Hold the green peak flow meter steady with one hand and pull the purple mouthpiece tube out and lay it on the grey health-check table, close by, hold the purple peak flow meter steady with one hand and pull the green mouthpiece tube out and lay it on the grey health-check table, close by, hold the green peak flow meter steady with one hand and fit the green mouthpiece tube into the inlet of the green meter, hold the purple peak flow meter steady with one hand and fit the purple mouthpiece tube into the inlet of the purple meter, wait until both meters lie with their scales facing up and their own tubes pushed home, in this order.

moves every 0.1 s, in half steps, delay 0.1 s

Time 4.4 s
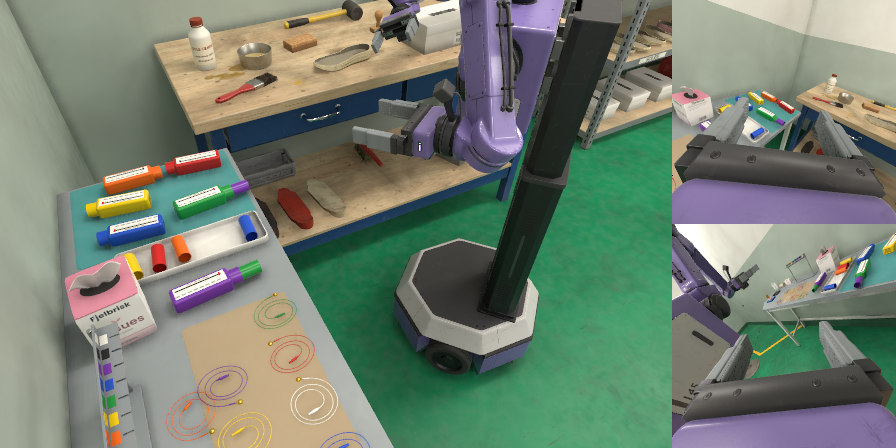C544 R537630567472514405416543532094e617578649 L513608430413507549549499587094e557540458

hold
B501500502
B504500509
B509500518
B514500528
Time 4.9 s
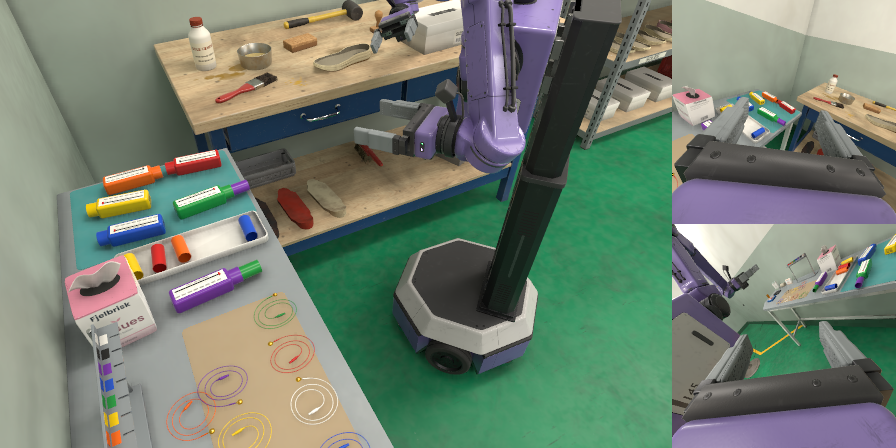C544 R535629566474514404415543530094e612578650 L514608428412507547547499588094e557540457

L497502500 B518501537
B521501546
R497500497 L500500497 B525501552
B528502558
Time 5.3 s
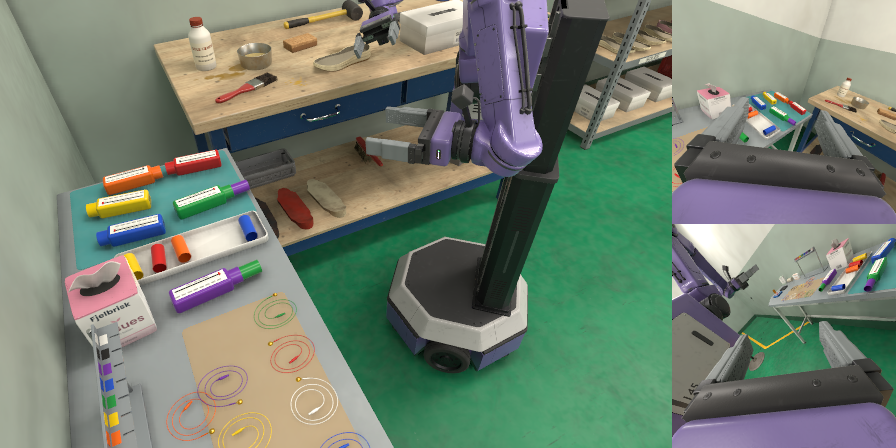C544 R519630556488514402411543517094e588578651 L519608418406507533533499594094e558540453

B532502566
L499502498 B534502570
B537502574
B538503579
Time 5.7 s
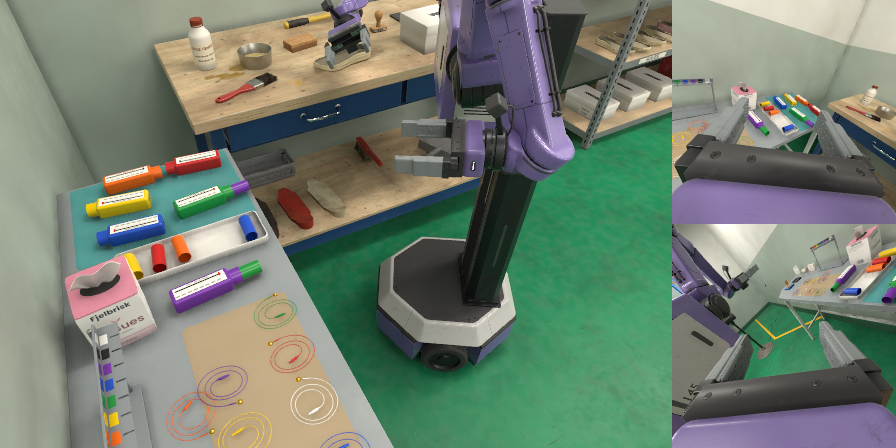C544 R499630540510514401410543497094e548578647 L529608404401507512512499599094e559540446

B539503583
B540503583
B541503583
B540503583
